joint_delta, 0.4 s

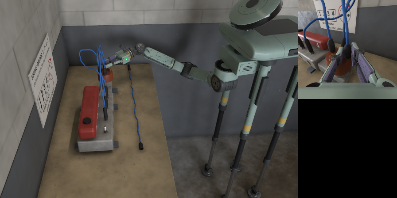R joints 84 67 -57 81 -70 50 -45, 827 -378 178, 93 34 -16, 34 -94 0, 21. Torso joints 581. Base. Camera 1009 1198 1091, -22 -77 -60, -96 27 2

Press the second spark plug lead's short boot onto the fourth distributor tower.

R500495501500501498494515 B500500500
